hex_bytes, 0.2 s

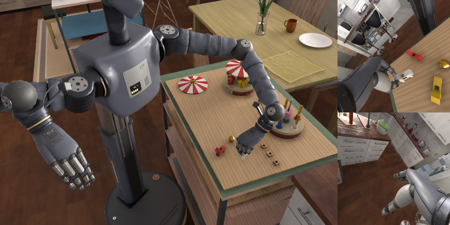R -271 574 440, 0 100 0, 76 0 -65, 96, tips 15 -12 123, 21 106 124, 4 106 125, -13 107 122, -28 104 102. L 276 941 776, 2 100 -7, 95 0 31, 4, tips 15 -32 124, 16 -60 125, 7 -44 65, -10 -41 57, -22 -41 52. Base. Camera 1903, -4 67 74, 100 5 0

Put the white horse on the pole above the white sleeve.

80080080080080080000080080080080080080080080080080080080080080080083394E72A7DB7FF642FFF8008008008008008008017FF7E9800800800800800800800800800
